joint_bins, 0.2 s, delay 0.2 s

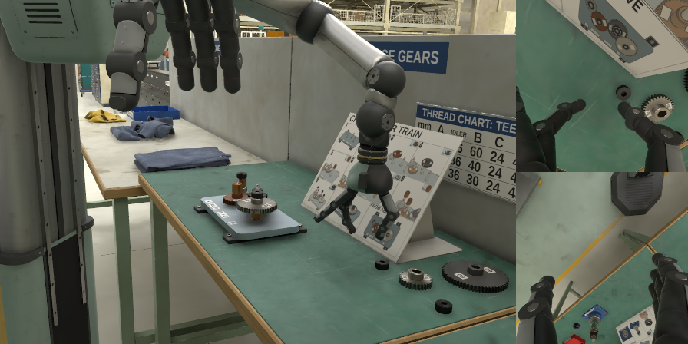R joints -5 122 11 129 -72 27 48, 376 -397 422, 0 0 -100, 0 100 0, 126, tips 0 -75 145, 23 74 147, 0 74 147, -23 74 147. L joints 70 43 -100 90 -67 -14 -60, 498 253 76, -1 0 -100, 96 -27 -1, 43, tips 0 31 145, 23 -103 129, 0 -30 147, -23 -101 131. Torso joints 938. Base. Camera 553 -763 450, -27 93 -25, 96 28 2

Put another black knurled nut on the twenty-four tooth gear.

128 128 128 128 128 128 128 255 128 128 128 128 128 128 128 128 128 128 128 128 127 121 129 116 129 131 126 88 128 128 128 128 128 128 128 128 128 128 128 128 128 128 128 128
